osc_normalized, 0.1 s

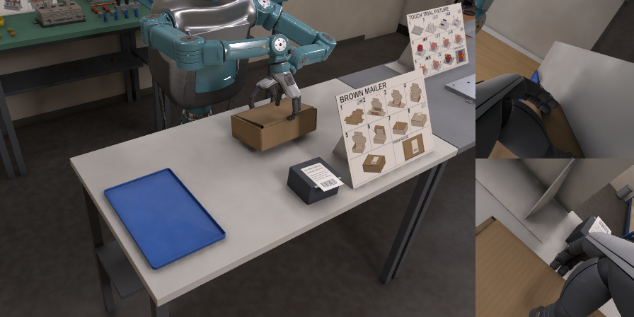R 561 3 133, -19 0 -98, 98 1 -19, 60, tips 15 9 125, 21 83 125, 4 85 125. L 423 20 64, 21 -26 -94, 11 96 -24, 73, tips 14 -3 124, 21 -90 125, 5 -92 125. Base. Camera 1506 -939 905, -63 50 -60, 59 81 6

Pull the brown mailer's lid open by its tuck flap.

[-0.019, 0.001, 0.043, -0.003, -0.052, 0.001, 0.07, 0.000, 0.000, 0.000, 0.000, 0.000, 0.000, 0.000, 0.000, 0.000, 0.000, 0.000, 0.000, 0.000, 0.000, 0.000, -0.51, 0.001, 0.000, 0.006, 0.000, 0.000, 0.000, 0.000, 0.000, 0.000, 0.000, 0.000, 0.000]
